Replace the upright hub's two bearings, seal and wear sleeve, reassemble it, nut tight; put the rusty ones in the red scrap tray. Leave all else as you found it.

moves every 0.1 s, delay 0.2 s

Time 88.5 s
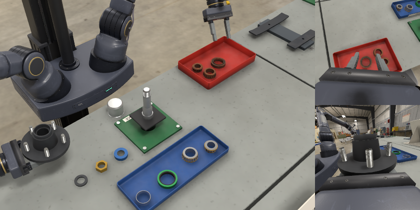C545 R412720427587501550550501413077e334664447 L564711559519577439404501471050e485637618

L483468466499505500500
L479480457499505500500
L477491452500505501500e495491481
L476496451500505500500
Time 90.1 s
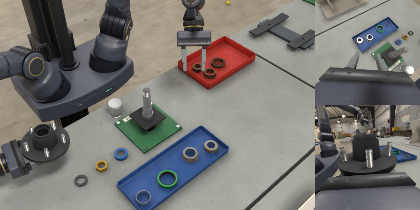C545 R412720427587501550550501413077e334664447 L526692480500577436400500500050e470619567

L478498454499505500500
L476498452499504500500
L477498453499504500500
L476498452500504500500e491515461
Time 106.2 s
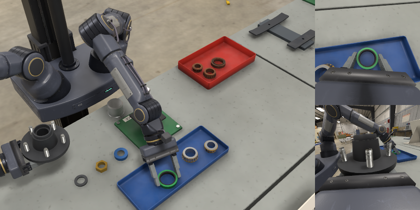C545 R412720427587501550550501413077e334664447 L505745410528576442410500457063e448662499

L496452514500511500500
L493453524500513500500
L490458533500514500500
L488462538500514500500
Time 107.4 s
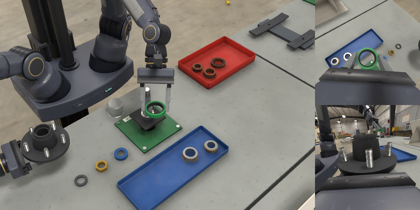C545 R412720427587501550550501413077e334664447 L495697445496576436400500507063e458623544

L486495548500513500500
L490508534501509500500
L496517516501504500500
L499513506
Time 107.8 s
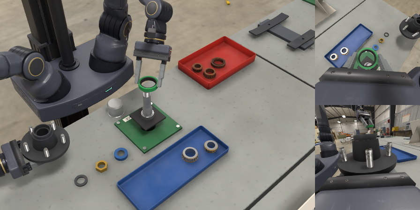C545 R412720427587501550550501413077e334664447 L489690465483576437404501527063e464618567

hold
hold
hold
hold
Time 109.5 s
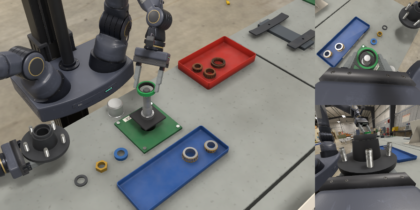C545 R412720427587501550550501413077e334664447 L487703469481577439405500531062e466619564

L500529503
L500520503
L500516502
L500514501
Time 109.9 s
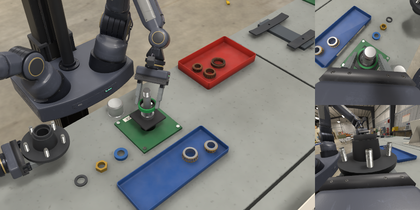C545 R412720427587501550550501413077e334664447 L488720468481577439405500531062e470621554

L500513502
L500512502
L500510502
L500511502
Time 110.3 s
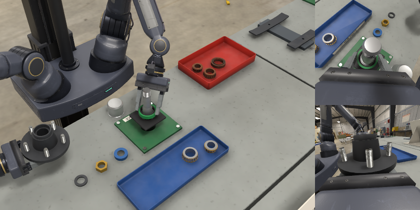C545 R412720427587501550550501413077e334664447 L488728468481577439405500531062e473623549

L500513502
L500510502
hold
hold
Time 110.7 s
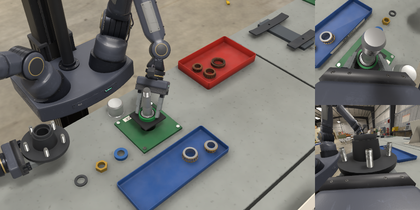C545 R412720427587501550550501413077e334664447 L488731468481576438405501531062e476625547

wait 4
L500503502
L500501502501500500512
L500500502
hold
hold
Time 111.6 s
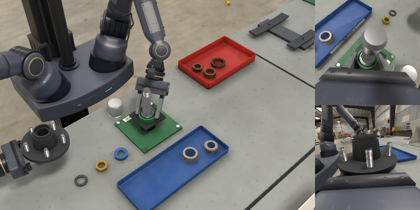C545 R412720427587501550550501413077e334664447 L488731468480576438405500531062e476625547

hold
hold
hold
hold
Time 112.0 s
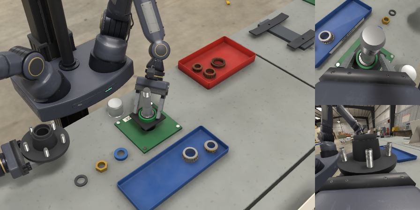C545 R412720427587501550550501413077e334664447 L487731469480577439405500531074e476625547

L502484501
L502466501
L499454502e479488525
L499449503e479489527
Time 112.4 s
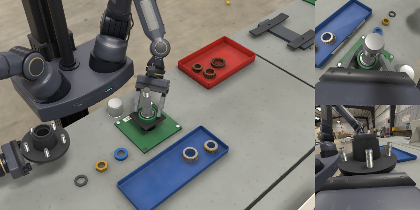C545 R412720427587501550550501413077e334664447 L488727468480577439405500531074e475624549

L500446502
L502447500500500500493
L510456492
L520468483
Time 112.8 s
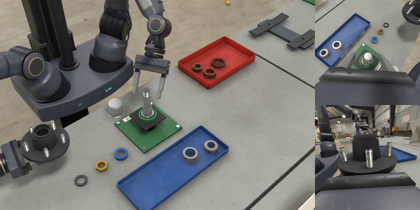C545 R412720427587501550550501413077e334664447 L488704469480577439405500531074e467619562

L529490475500501500500
L534509470
L534522470
L532528472499501500500
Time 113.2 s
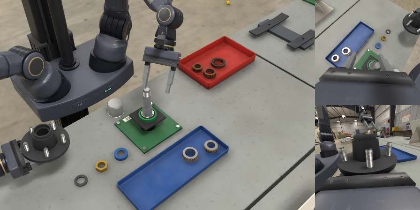C545 R412720427587501550550501413077e334664447 L497695459480577440405500532067e466620557

L531531474
L531532474
L531533474499500500500e522532460
L529534475499501500500
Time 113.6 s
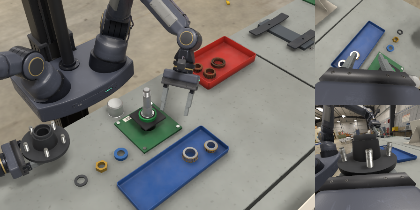C545 R412720427587501550550501413077e334664447 L512708446479577440406500533067e474629537

L522536481
L516539488
L508535495
L503530499
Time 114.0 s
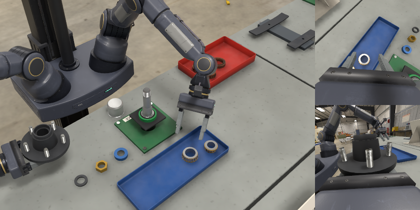C545 R412720427587501550550501413077e334664447 L523724435478577440406500534067e484643521

L501517501
hold
hold
hold
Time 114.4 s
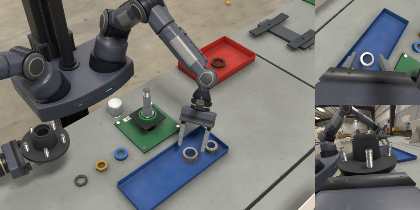C545 R412720427587501550550501413077e334664447 L524734434478577440406500534067e489649517

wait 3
L499509501
L498519500
L499522500
L499519501
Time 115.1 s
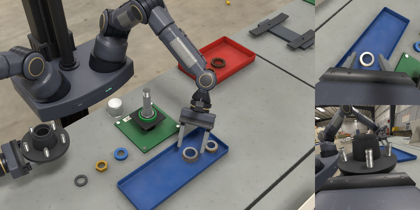C545 R412720427587501550550501413077e334664447 L524737434478577440406500534067e489650517

L499511502
hold
hold
L500499501499500500460
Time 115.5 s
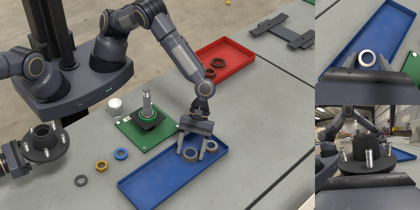C545 R412720427587501550550501413077e334664447 L524744434478577440406500534067e491654515

L500499501500500500460
L500499502500500500460
L500498502500500500460
L500499502500500500490
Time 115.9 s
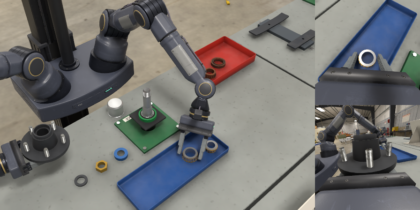C545 R412720427587501550550501413077e334664447 L524744433479577440406500534055e491654515

L500499501499500500490
L500499501499500500490
L500499502
hold
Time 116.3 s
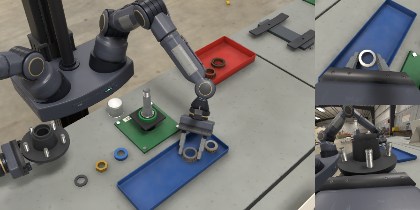C545 R412720427587501550550501413077e334664447 L524744433478577439406500534054e491654515

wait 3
L500484502e493496499
L499467502
L496453505
L491449511
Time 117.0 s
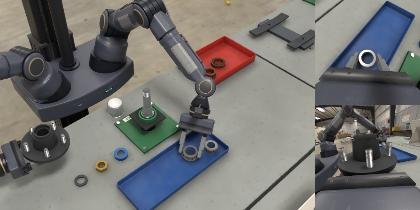C545 R412720427587501550550501413077e334664447 L524740434478577439406500534054e490653515

L484449517500499500500
L478453523
L475456526
L474458527
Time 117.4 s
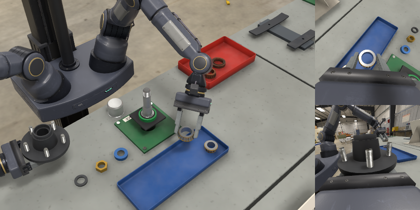C545 R412720427587501550550501413077e334664447 L518719439479577439405501533054e483640523

L474458527500499500500e475475533
L473458528
L471462529
L469468531
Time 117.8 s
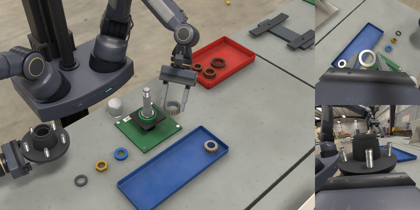C545 R412720427587501550550501413077e334664447 L507701450480576439405501532054e472627539

L466479534500499500500
L466491535
L476507525
L488517514
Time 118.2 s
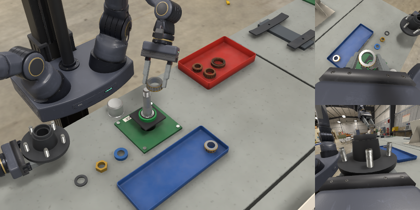C545 R412720427587500550550501413077e334664447 L493689464481576438405501530054e465619561

L496513506
hold
hold
L500498502500500500500
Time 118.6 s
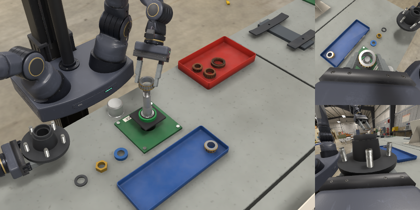C545 R412720427587501550550501413077e334664447 L488695469481576439405500531054e465618569

hold
hold
hold
L499515502
L499532501
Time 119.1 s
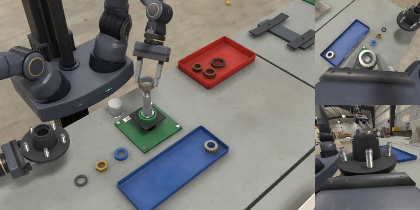C545 R412720427587501550550501413077e334664447 L488694469481577439405500531054e465618569

L500539501
L500539501
L500531502e505504478
L500521503
